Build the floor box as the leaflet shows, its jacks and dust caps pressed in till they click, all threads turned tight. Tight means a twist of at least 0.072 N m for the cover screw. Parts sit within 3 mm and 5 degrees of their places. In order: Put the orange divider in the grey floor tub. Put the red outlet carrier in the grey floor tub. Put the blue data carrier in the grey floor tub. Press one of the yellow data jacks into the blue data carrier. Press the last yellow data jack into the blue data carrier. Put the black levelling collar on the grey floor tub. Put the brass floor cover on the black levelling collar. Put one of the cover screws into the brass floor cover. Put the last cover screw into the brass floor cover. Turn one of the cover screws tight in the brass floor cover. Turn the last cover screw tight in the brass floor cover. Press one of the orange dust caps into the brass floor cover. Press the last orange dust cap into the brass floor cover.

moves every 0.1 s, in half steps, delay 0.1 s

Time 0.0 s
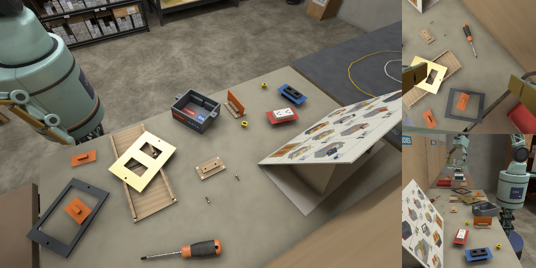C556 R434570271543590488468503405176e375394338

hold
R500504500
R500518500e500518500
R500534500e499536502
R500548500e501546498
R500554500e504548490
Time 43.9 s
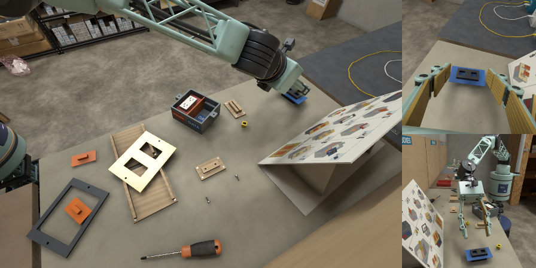C556 R583615386562563547560500420087e420521349

hold
hold
hold
R507510507
R518520513
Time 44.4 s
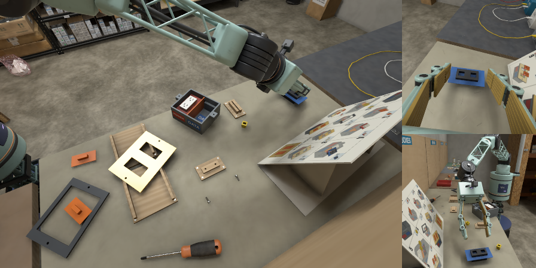C556 R583615386563562547560500420087e420521349

R529532522499500497500
R534534525
R527536521
R519534514
R509522508
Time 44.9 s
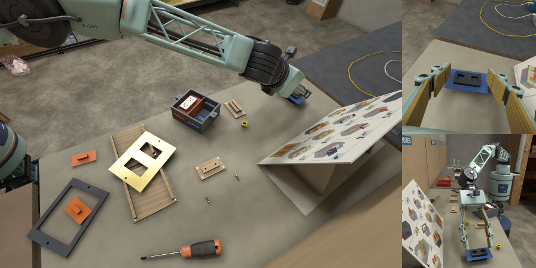C556 R590624391563562547560500420087e423537352

R504518505
R502508501
hold
hold
R498500499500500500465
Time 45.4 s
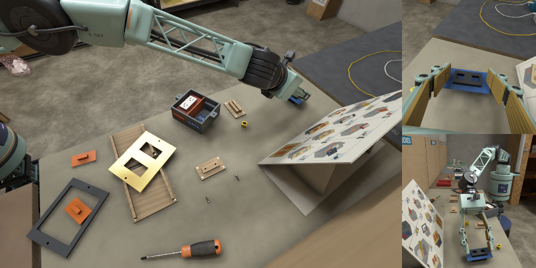C556 R591627392564561547560499420087e424541352

hold
R500500500
hold
hold
hold
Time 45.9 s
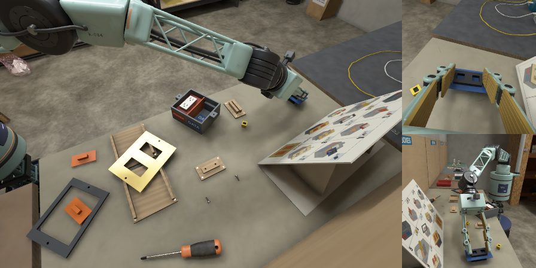C556 R591627392564561547560499420066e424541352

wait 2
R500488500
R500472500
R498444499
R496426500501502503500
R480420495503508507500
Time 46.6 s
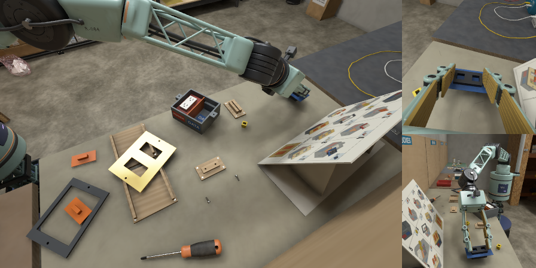C556 R591621392564561547560499420066e423537352

R461428490504516512500
R444450484505524515500
R432474481504528517500
R422492478504532517500
R412496474504536517500
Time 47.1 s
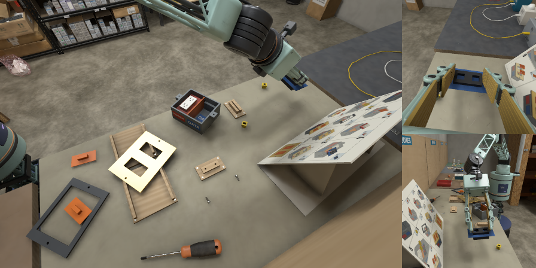C556 R580606388567563539545508411066e415507354

R402500473502540515500
R401502474501540514500
R423504483498530511500
R456504492499516506500
R472508492499510506500
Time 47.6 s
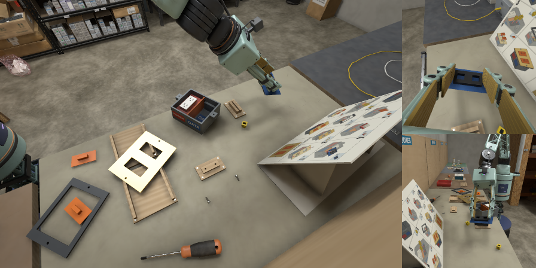C556 R558605382571568519513514402066e402480360

R476504493500508504500
R475502494499508502500
R478502494500508500500
R478502494499508502500
R476504493499508502500
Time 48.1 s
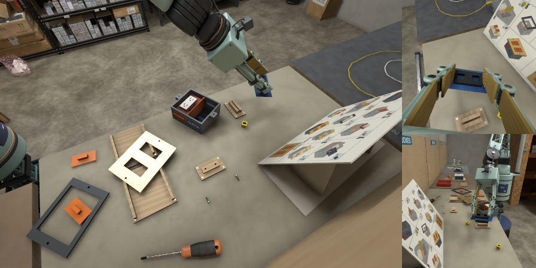C556 R552605380571569513504514401066e399475362

R476504493499510502500
R475506491499510502500
R470504491499510502500
R450500486498520499500
R422502478494530499500
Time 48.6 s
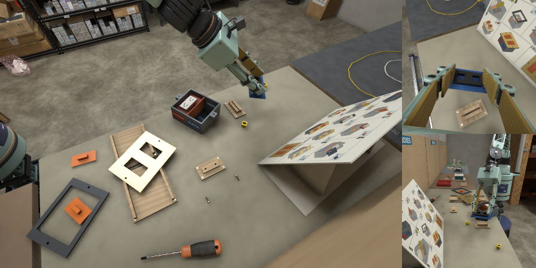C556 R547606378571571507496514401066e396471364

R396506471491536499500
R390502465489542495500
R376508461487546499500
R379506461482546498500
R388506461479544499500
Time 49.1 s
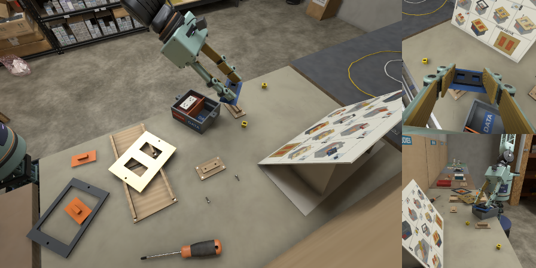C556 R521605372572567481466510407066e385459374

R407506468480538497500
R434510478485528498500
R467520489492518502500
R491522495496508502500
R500514500
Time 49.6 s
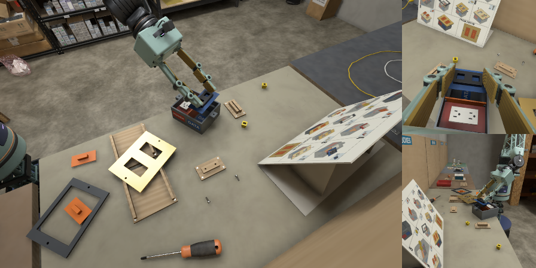C556 R500608365565561455443501418066e382458385

hold
hold
hold
R501500498
R501502498
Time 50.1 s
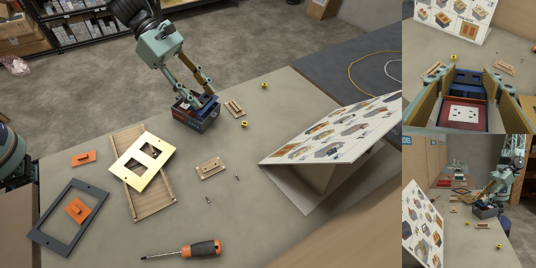C556 R500610365564561454442500419066e383460386

R501506498
R500508500
R500510500
R500512500
R500512500
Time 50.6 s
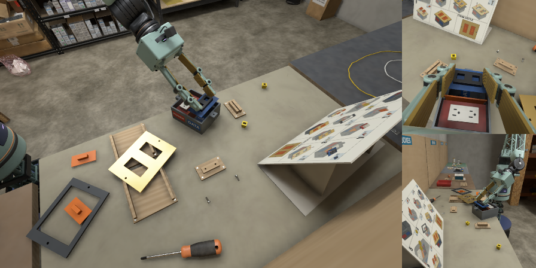C556 R500612365564561454442500419066e384461386

R500510500
R500510500
R500512500501500503500
R500512500
R500512500
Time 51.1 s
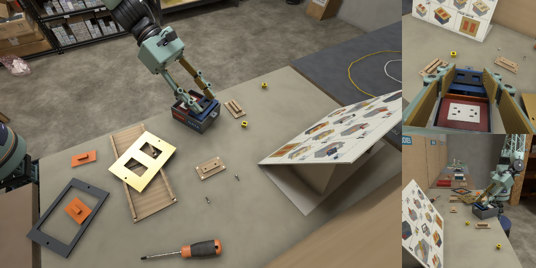C556 R501615364564562454442500419066e385463386

R500512500
R498512499
R498510499
R501510498
R503510499
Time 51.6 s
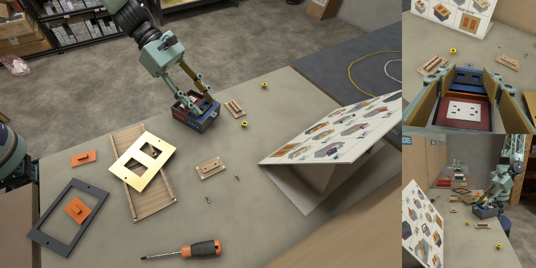C556 R500618364564562454442500419066e387465387

R502510501
R500510500
R500512500
R500512500
R500512500
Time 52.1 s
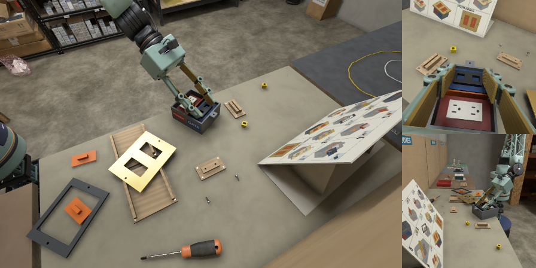C556 R501621364564562454442500419066e388467387

R500510500
R500510500
R500510500
hold
R500500500500500500500
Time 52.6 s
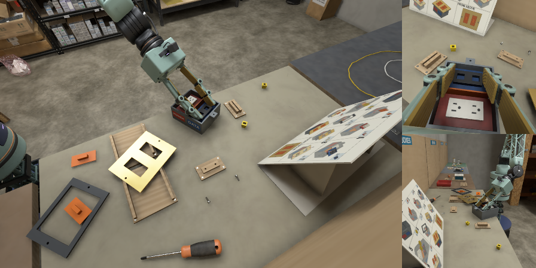C556 R501623364564561454442500419066e390469388

hold
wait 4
R500500500500500500510
R501500498502500501508
hold
hold
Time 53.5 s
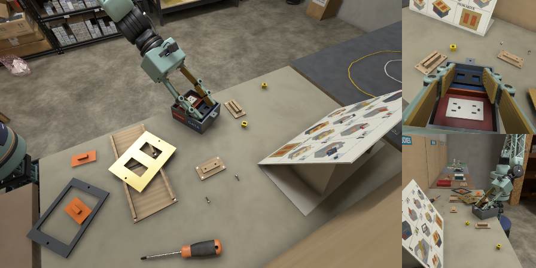C556 R501623364564562454442500419068e390469387

hold
R500494500
R500480500
R513460498498498499500
R531446496498492499500
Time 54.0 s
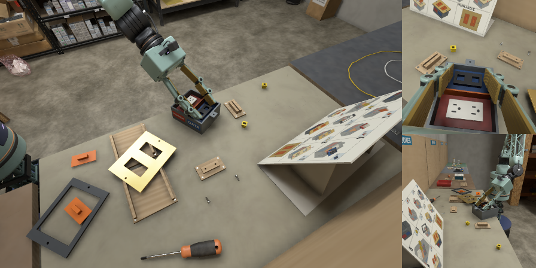C556 R501621364564562454442500419074e389467387

R565458490499484497500
R597478484499474494462
R610508485497470493500
R596526486498474492500
R568534493500482493500
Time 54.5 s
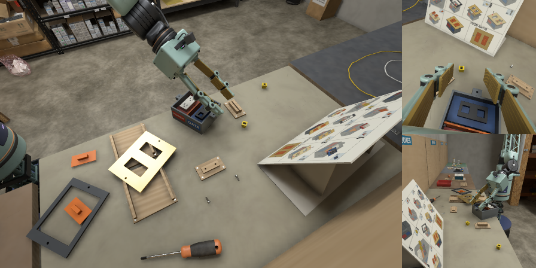C556 R519613361571560463455499411071e391467379

R538536495
R514524499
R504510500
hold
R500502500
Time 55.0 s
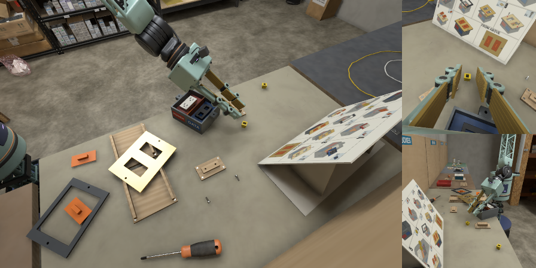C556 R529620360575557468462500408036e397476375

hold
hold
R508508498
R518516494
R531528488
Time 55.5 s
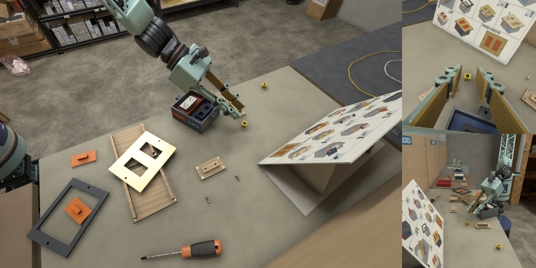C556 R530621360576557469462500407036e398476375

R534532486500500500500
R531534488
R520530494
R508522498501500498500
R503518499
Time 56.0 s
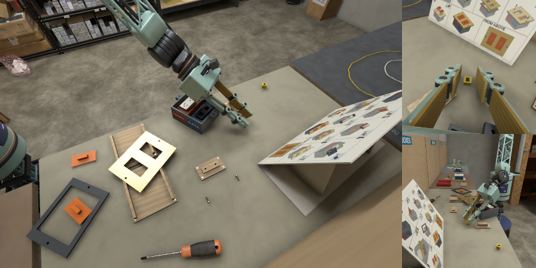C556 R537629357575558468461500408036e404485373

R500508500
hold
hold
R500500500500500500464
hold
hold
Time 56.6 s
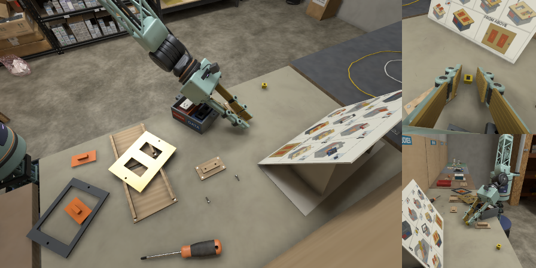C556 R538631357576557469461500408036e405487373

hold
hold
hold
hold
hold
R500486500
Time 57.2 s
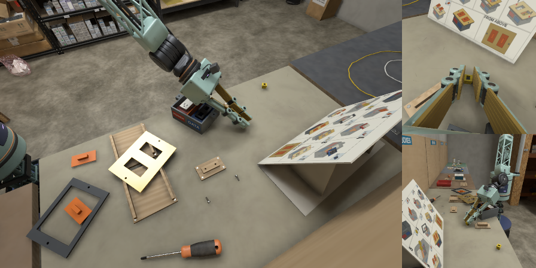C556 R538631357576557469461500408019e405487373

R500468500
R500440500
R494420501
R468414511501506503500
R438422521499514502500
